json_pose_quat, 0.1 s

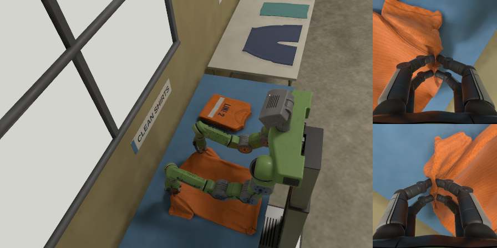R 552 -173 940, 8 -2 -100, -73 68 -7, 0, tips 18 -10 144, 18 5 142, -18 8 143, -18 -8 143. L 630 169 947, 13 0 -99, 97 19 13, 0, tips 18 9 143, 18 -6 142, -18 -9 143, -18 7 143. Base. Camera 26 977 2710, 30 -58 -76, -94 -31 -13
{"right": {"position": [0.552, -0.173, 0.940], "rotation": [0.034, -0.400, 0.916, -0.025], "gripper": 0.000, "thumb": [0.018, -0.010, 0.144], "index": [0.018, 0.005, 0.142], "middle": [-0.018, 0.008, 0.143], "ring": [-0.018, -0.008, 0.143]}, "left": {"position": [0.630, 0.169, 0.947], "rotation": [0.050, 0.635, 0.770, 0.041], "gripper": 0.000, "thumb": [0.018, 0.009, 0.143], "index": [0.018, -0.006, 0.142], "middle": [-0.018, -0.009, 0.143], "ring": [-0.018, 0.007, 0.143]}, "base": [0.000, 0.000, 0.000]}

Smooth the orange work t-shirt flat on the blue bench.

{"right": {"position": [0.567, -0.177, 0.957], "rotation": [0.048, -0.466, 0.882, -0.036], "thumb": [0.018, 0.017, 0.127], "index": [0.018, -0.030, 0.116], "middle": [-0.018, -0.029, 0.117], "ring": [-0.018, 0.030, 0.116]}, "left": {"position": [0.626, 0.169, 0.961], "rotation": [0.056, 0.638, 0.767, 0.049], "thumb": [0.018, -0.016, 0.128], "index": [0.018, 0.029, 0.117], "middle": [-0.018, 0.029, 0.116], "ring": [-0.018, -0.030, 0.116]}}
